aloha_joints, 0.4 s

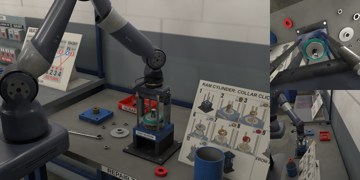R joints 39 41 91 0 47 -39, 406 -283 137, 0 0 -100, 0 100 0, 91. Torso joints 561. Base. Camera -528 -850 665, 77 53 -36, 57 -82 -2
[0.685, 0.721, 1.592, -0.001, 0.824, -0.688, 0.82, 0.561, 0.000, 0.000, 0.000]

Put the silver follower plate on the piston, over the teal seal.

[0.686, 0.648, 1.572, 0.000, 0.916, -0.690, 0.82, 0.561, 0.000, 0.000, 0.000]
